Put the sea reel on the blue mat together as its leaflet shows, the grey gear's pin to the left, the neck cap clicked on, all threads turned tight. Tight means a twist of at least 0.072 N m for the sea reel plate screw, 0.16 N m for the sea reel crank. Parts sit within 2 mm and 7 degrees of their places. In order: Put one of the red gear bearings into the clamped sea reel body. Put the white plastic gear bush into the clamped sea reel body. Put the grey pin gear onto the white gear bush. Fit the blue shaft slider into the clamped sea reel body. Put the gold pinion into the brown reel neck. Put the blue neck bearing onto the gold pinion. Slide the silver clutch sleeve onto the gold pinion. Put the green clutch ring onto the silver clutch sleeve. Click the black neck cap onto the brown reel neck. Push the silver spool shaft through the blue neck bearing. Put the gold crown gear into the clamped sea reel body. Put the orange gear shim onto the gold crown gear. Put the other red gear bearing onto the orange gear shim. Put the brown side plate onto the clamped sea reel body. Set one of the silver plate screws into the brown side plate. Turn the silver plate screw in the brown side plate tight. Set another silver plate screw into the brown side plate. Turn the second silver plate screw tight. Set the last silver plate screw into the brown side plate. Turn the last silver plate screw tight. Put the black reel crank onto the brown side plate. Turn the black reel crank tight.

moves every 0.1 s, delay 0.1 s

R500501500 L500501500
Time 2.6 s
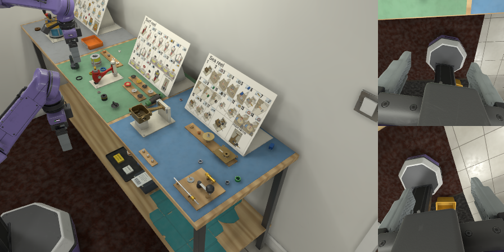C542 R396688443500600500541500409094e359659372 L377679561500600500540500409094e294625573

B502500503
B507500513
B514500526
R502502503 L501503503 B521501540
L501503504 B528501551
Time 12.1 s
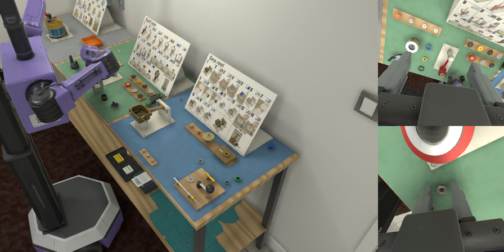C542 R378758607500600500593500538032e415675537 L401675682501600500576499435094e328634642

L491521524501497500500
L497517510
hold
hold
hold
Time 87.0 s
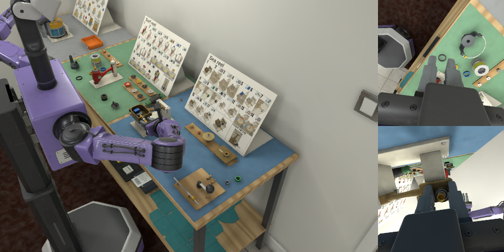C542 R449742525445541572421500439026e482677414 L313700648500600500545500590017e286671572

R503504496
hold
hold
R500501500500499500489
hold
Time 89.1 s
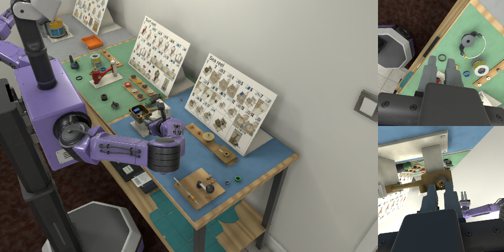C542 R456734517444545570422500437018e479669406 L313700648500600500545500590017e286671572

R545468456482488484503e480453487
R552478456478485480500e484454500
R556487456478485478503e487460509
R558497456479484476500e491468513
R560504455480484475500e493474515
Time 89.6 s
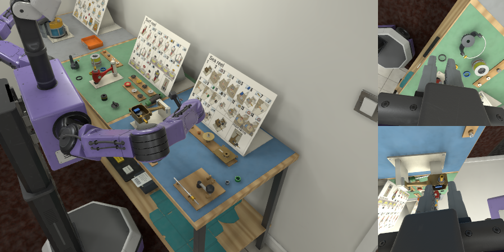C542 R478724498451576541436501423024e472652404 L313700648500600500545500590017e286671572

R560509455480485474500e495479515
R560513456482485473505e495483513
R559516457483485472500e496487509
R559519457485484471500e497491505
R558521457486485471500e497495500
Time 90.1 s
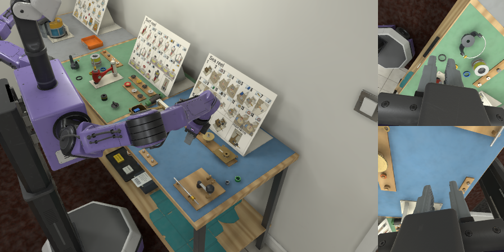C542 R504729478481598510457500410029e470646409 L313700648500600500545500590017e286671572

R558524457488485470500e497499495
R557527458489485469500e498503491
R556529459490485469500e499507488
R553534462492486471500
R548539465495487474500
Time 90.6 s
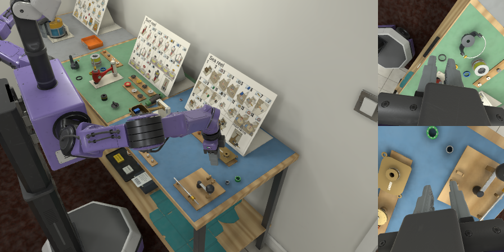C542 R527740461521598495476500403029e470647406 L313700648500600500545500590017e286671572

R534541475497491482500
R519538485498495489500e508515501
R508526494499498495500
hold
hold
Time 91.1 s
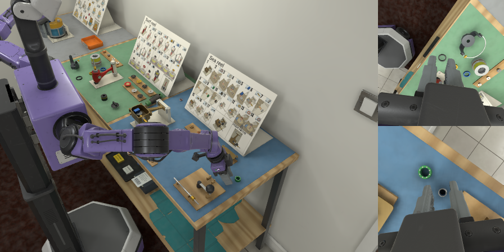C542 R539755453542591494487500401029e473654405 L313700648500600500545500590017e286671572

hold
hold
R501506500
R502510499
R502513499
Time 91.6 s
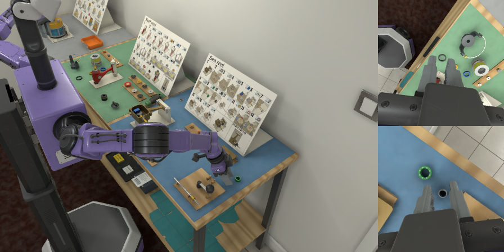C542 R539756453542591494487500401029e474655406 L313700648500600500545500590017e286671572

R501512500
R500509500
R499506500
hold
R500502500
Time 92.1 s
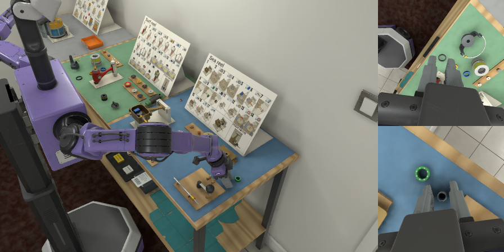C542 R539759452542591494487500401029e475656407 L313700648500600500545500590017e286671572

hold
R500501500500500500471
R500501500
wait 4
R497492502500500501500
R491482507500501503500
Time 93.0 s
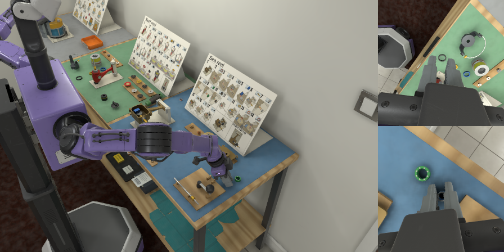C542 R539759452542591494487500401014e475656407 L313700648500600500545500590017e286671572

R477475517502505509500e493485499
R463477528503509517500e495486505
R452483536505513525500e500491510
R447489540507514530500e503496513
R444493542509515532500e505502511
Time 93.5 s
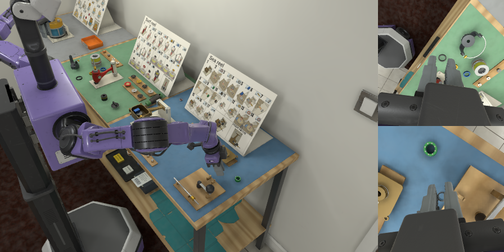C542 R528750461526596494478500403014e473651408 L313700648500600500545500590017e286671572

R443495542511516532500e506506508
R442495542513516532500e506510503
R443495542515517531500e506513498
R443495542517517530500e505517493
R443495542518516529500e504519489
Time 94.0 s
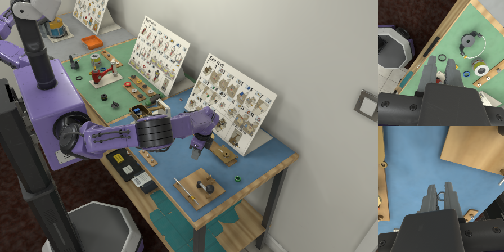C542 R503747479479597511454500411014e476653412 L313700648500600500545500590017e286671572

R444495542519516528500e504524485
R444495542521516528500
R444496542522517527500
R444496542523517525500
R445495543522516522500
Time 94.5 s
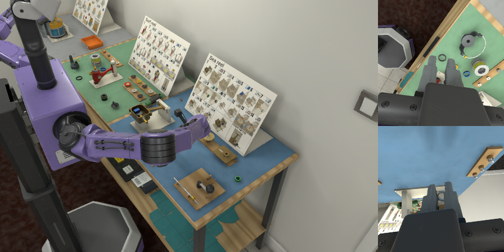C542 R478745498449573545434500425014e478664406 L313700648500600500545500590017e286671572

R449496543521514519500
R458497538515511513500e504530500
R469499530509507507500
R482500518504503503500
hold
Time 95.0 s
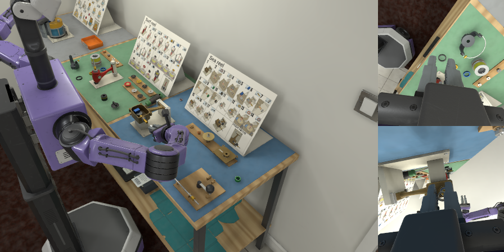C542 R457743516445544571421500439014e479677405 L313700648500600500545500590017e286671572

hold
hold
R499501502
R497501505
R496501506
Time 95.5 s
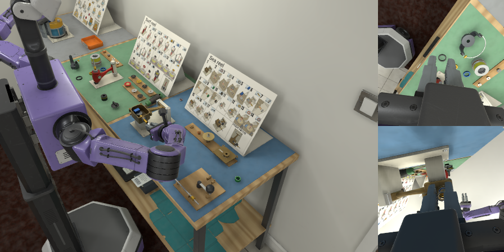C542 R455743518445542572421500439014e480678406 L313700648500600500545500590017e286671572

R496501505
R497501504
R498501503
R498501503
R498501503
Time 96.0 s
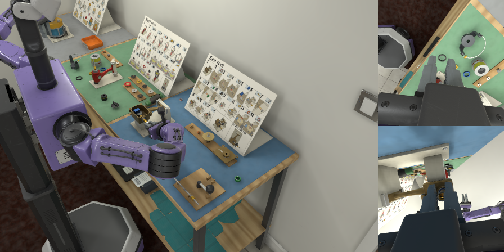C542 R453743521445542572421500439014e481678409 L313700648500600500545500590017e286671572

R496501505
R494501507
R493501508
R493500508501500500500
R495500507
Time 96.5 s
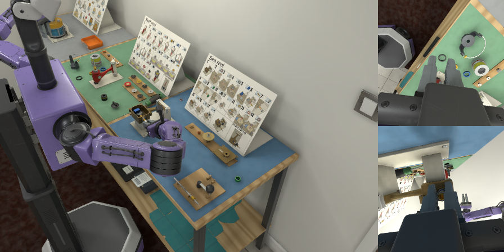C542 R451742524445542572421500439014e482678411 L313700648500600500545500590017e286671572

R497501505
R498501503
R499501502
hold
hold
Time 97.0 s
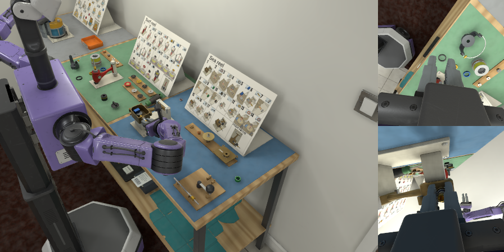C542 R449742525445542572421500439014e482679413 L313700648500600500545500590017e286671572

hold
R500501500500500500510
R500501500500500500508
hold
hold
hold
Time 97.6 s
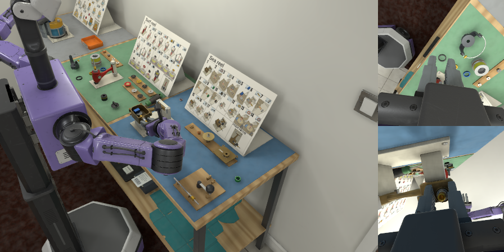C542 R449742525445542572421500439024e482679413 L313700648500600500545500590017e286671572

hold
hold
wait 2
R506492492
R513482484499499499500
R526471472494496495500
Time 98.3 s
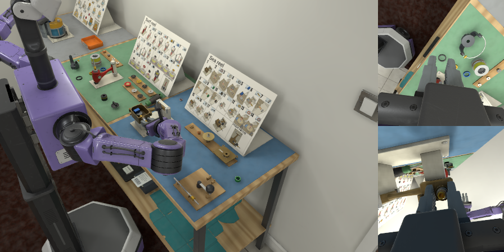C542 R451740523445542572421500439022e481676410 L313700648500600500545500590017e286671572

R535466464489493491504e484456478
R546468459484489486500e483452485
R553475458480487482505e485456495
R559485458479485479500
R563493459479485478503
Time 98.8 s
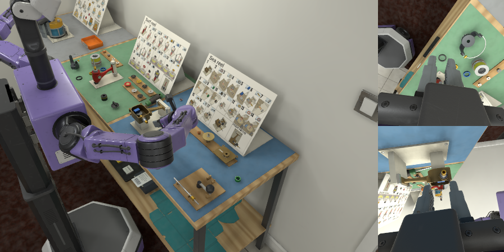C542 R469727507446564555429501429029e476661404 L313700648500600500545500590017e286671572

R564501460480485477500
R565506460480485476503e497478520
R565509460482485475500e498484518
R565512461483485474500e499489515
R565515461484485473500e499491511
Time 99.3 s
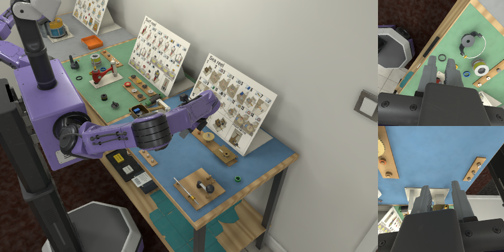C542 R497728490466592522448501415035e474650410 L313700648500600500545500590017e286671572

R564517461485485472503e500495507
R564519461487486472500
R563521461489486471500
R563524461490486471500e501505494
R561527462491485471500e502509491
